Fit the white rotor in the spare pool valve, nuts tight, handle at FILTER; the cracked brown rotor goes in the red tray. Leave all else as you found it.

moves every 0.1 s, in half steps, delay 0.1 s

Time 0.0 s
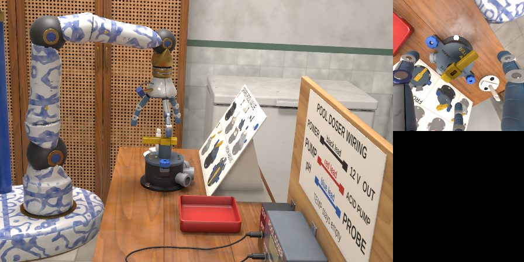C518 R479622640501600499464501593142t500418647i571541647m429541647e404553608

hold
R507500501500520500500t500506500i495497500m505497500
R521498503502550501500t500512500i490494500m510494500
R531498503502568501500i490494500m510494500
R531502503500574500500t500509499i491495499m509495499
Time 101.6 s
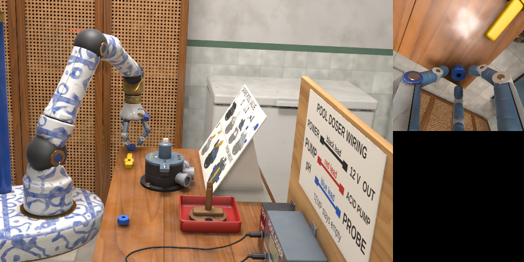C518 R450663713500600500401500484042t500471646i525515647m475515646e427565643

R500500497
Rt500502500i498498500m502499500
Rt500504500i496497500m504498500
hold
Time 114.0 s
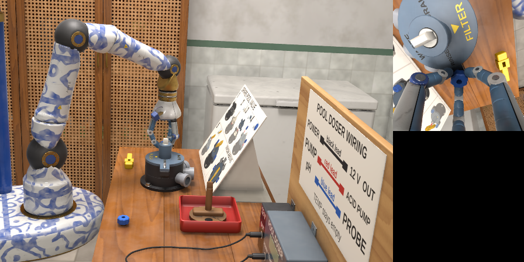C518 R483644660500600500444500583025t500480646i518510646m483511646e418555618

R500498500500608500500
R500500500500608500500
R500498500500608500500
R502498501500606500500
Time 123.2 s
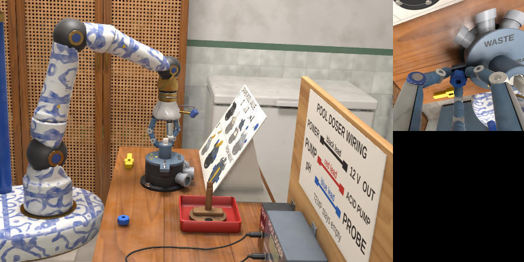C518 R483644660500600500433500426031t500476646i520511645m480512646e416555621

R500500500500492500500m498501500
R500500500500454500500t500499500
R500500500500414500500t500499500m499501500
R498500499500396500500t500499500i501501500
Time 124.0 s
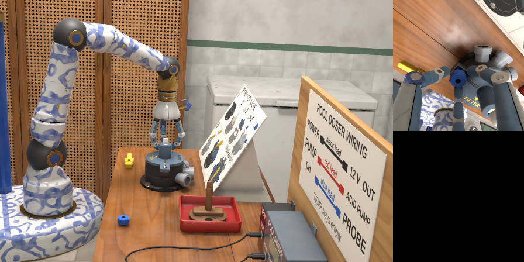C518 R483644660500600500531500405037t500473646i523513646m477513646e417555620

R500500500500392500500
R500500500500394500500
R500500500500392500500
R500500500501392498500
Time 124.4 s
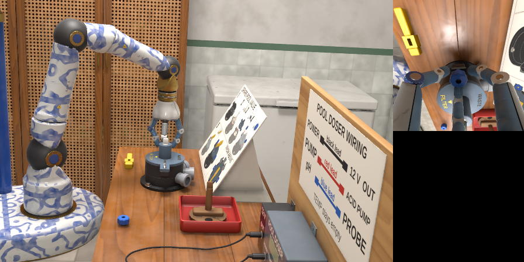C518 R483644661500600500590500457038t500473646i524514647m477513646e417555620

R500500500502392501500
R500500500500394500500
R500500500500392500500
R500498500500392500500
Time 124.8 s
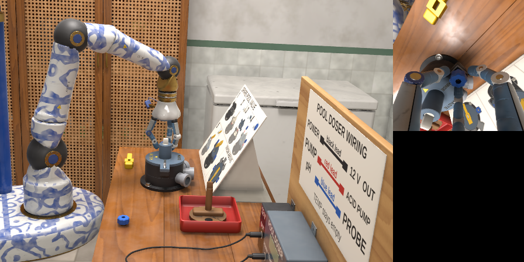C518 R483645661500600500593500537038t500473646i524514647m477513646e417555619

R500500500500392500500
R500500500500394500500
R500498500500392500500
R500500500500392500500
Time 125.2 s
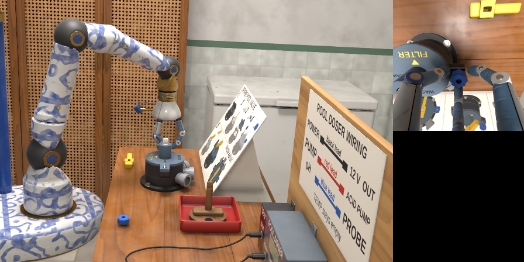C518 R483644661500600500537500593038t500473646i524514647m477513646e417555619

R501500498500392500500
R500500500500394500500
R500500500500394500500
R500500500500392500500
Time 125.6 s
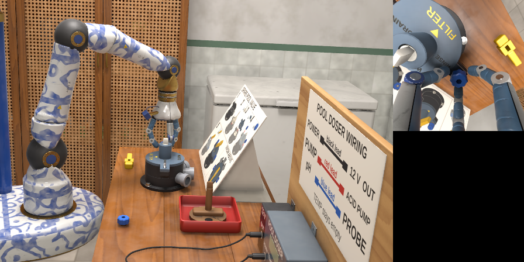C518 R483645661500600500457500590038t500473646i524514647m477513646e418555619

R500498500500392500500
R500498500503394500500
R500500500503394500500t500502500i497498500m502499500
R500500500500392500500t500504500i495497500m504498500
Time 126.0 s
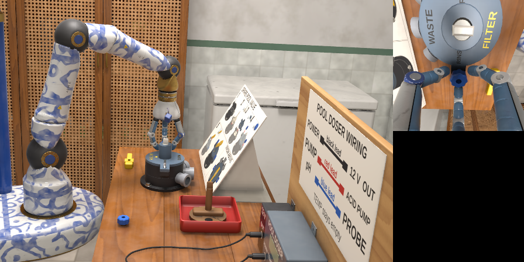C518 R483644661500600501405500531038t500473646i524514647m477513646e418555618

R500500500498400499500t500504500
R500500500500438500500t500504500i495497499m504498500
Rt500504500i495497499m504498500
Rt500504500i495497500m500501500
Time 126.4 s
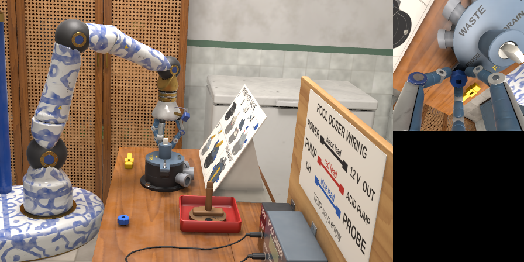C518 R483644661500600500404500473029t500478646i519511647m480511647e419555618

R500498500501500498500t500501500i497498499m503499499
Rt500506497i491495495m509495495
R500500500t500510495i486492492m516491493
R500500500500508500500m514492493
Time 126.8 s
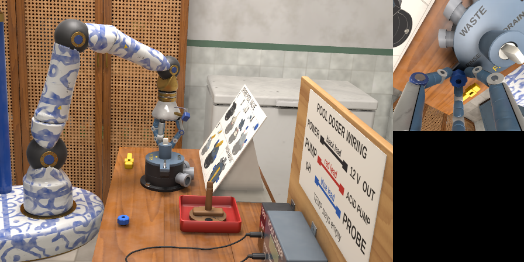C518 R483644661500600500404500473026t500479646i518510647m481511646e418555618

R500498500500544500500t500510495i485491492m515492493
R500498500499582502500t500511495i484491492m515491493
R498498499499600502500i483491491m516490492
R500498497500604500500t500513494i481490490m517489491
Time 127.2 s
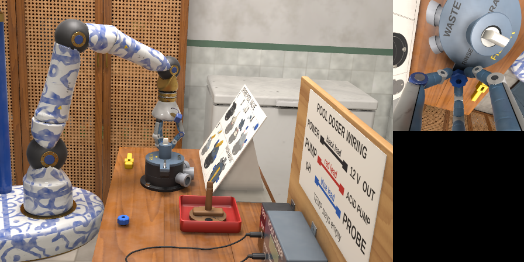C518 R483645661500600500401500515025t500480646i518509646m482511646e418555618

R501498498500604500500t500515493i479489488m519489489
R500498500499604502500t500516492i478489487m520488488
R500498500499604502500
R498498499500604500500
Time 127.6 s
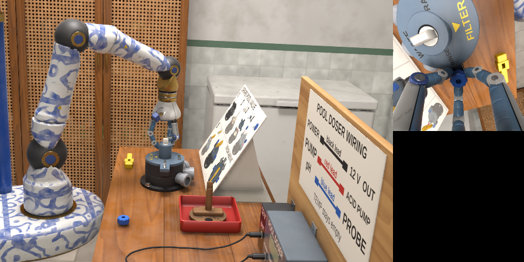C518 R483645661500600500441500581024t500480646i518510646m482510646e418555618

R498498499500604500500
R500498500499604502500
R500498500499604502500
R500498500500604500500
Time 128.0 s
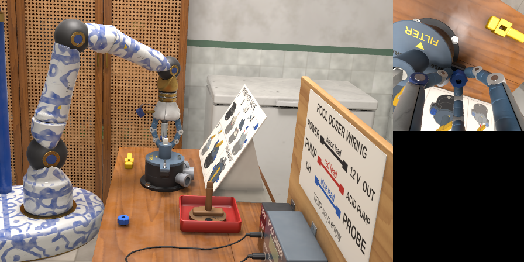C518 R483645661500600500515500599024t500480646i518510646m482510646e418555619

R500498500500604500500
R500498500500604500500
R500498500499604502500
R500498500499604502500
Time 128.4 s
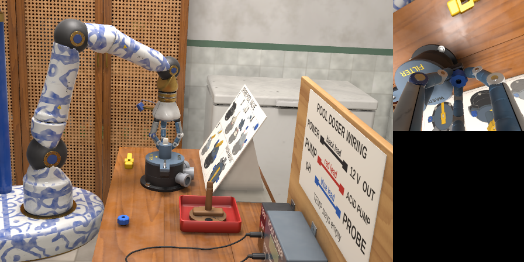C518 R483645661500600500581500558024t500480646i518510646m482510646e417555619

R500498500500604500500
R500498500500604500500
R500498500500602500500
R500498500500604500500
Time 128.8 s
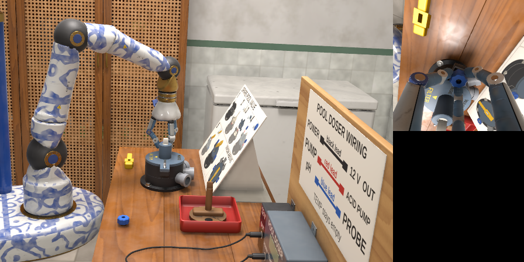C518 R483645660500600500599500484024t500480646i518509646m483511646e417555619

R502498501500604500500i477492487m517488490
R502498501499606502500
R503498500499606502500i474495487m513483491e497500510
R501498498498606499500i474499488m512480490
